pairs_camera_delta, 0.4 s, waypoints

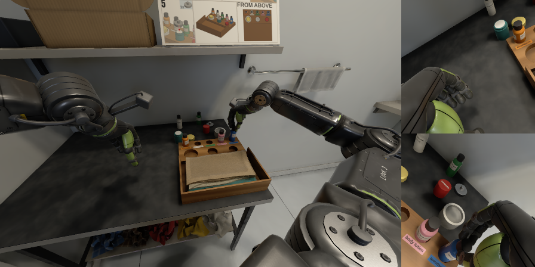R 158 -29 626, -2 80 60, -34 -57 75, 13, tips 14 33 125, 24 61 125, 6 61 125, -10 43 56, -22 42 51. L -192 66 397, 14 86 49, 31 43 -84, 46, tips 15 -16 124, 21 -77 125, 4 -78 125, -13 -78 122, -28 -80 109. Base. Head -33 35. Camera 444, 0 -81 -58

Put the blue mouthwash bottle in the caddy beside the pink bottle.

R: position x=+0 y=+3 z=+3 grip=-13 thumb thumb_x=+1 thumb_y=+15 thumb_z=-4 index index_x=-1 index_y=-6 index_z=-2 middle middle_x=+0 middle_y=-8 middle_z=-3 ring ring_x=+0 ring_y=-1 ring_z=+0 little little_x=+0 little_y=+0 little_z=+0 | L: position x=+0 y=+0 z=+0 grip=-1 thumb thumb_x=+0 thumb_y=+0 thumb_z=+0 index index_x=+0 index_y=-1 index_z=-1 middle middle_x=+0 middle_y=+0 middle_z=+0 ring ring_x=+0 ring_y=+0 ring_z=+0 little little_x=+0 little_y=+1 little_z=+0 | base forward=+0 left=+0 turn_left=+0.0 | head pan=+0.1 tilt=+0.0
